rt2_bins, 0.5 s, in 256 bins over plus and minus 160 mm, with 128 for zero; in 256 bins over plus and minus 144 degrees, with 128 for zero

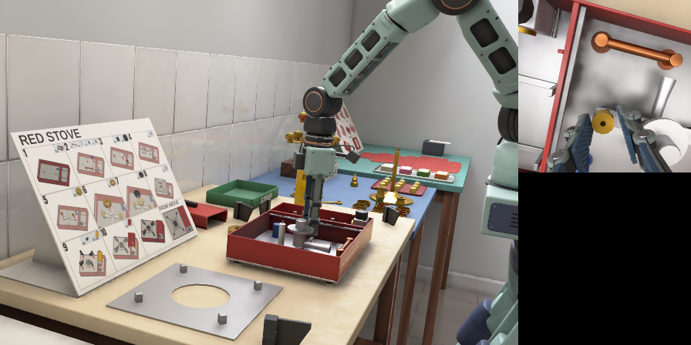R 459 139 881, 0 1 -100, -50 86 1, 34. Base. Camera 110 1331 1236, 37 -91 -19, -92 -39 8

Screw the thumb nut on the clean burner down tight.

0 128 128 136 128 127 175 191 128 128 128
